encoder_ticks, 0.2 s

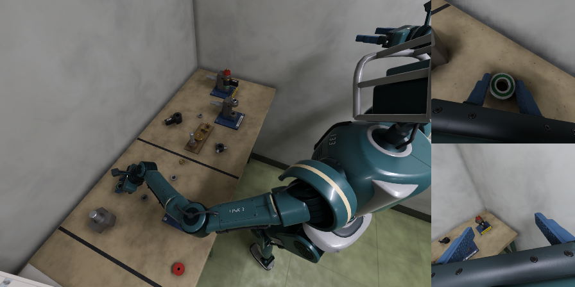R joints 35 83 40 138 -95 98 45, 317 -360 488, 95 -6 -29, -7 -100 -2, 110. L joints 52 57 -58 55 -151 51 68, 579 656 19, 44 60 -67, 81 -59 -1, 46. Torso joints 436. Base. Camera 36 536 819, 49 -35 -80, -58 -81 0
2449,2994,2501,3617,968,3159,2563,110,2636,2697,1392,2673,331,2630,2822,46,436,0,0,2048

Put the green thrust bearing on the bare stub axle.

2449,2994,2501,3617,968,3159,2563,110,2636,2697,1392,2673,331,2630,2822,35,436,0,0,2048
